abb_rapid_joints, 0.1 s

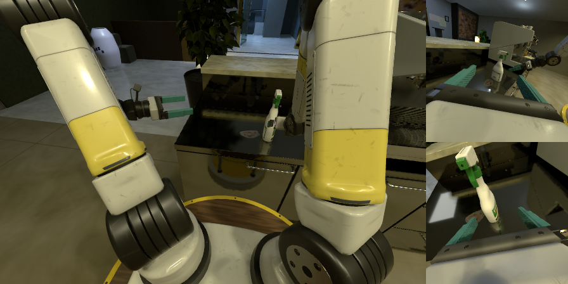R joints -38 30 -47 137 163 35 22, 637 -178 156, 81 -2 -59, -2 -100 0, 110. L joints 42 30 1 116 76 85 28, 562 242 262, 53 -85 -7, -85 -53 -1, 110. Camera -52 17 592, 76 14 -64, 18 -98 0
T_ROB_R: MoveAbsJ [-38.0,29.7,-46.7,136.8,163.3,34.9,21.7], vmax, fine, tool0;
T_ROB_R: g_MoveTo 110.0;
T_ROB_L: MoveAbsJ [42.2,29.7,0.9,115.9,75.7,85.0,28.3], vmax, fine, tool0;
T_ROB_L: g_MoveTo 110.0;

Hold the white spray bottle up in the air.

T_ROB_R: MoveAbsJ [-45.3,35.6,-50.4,132.2,164.2,29.2,29.9], vmax, fine, tool0;
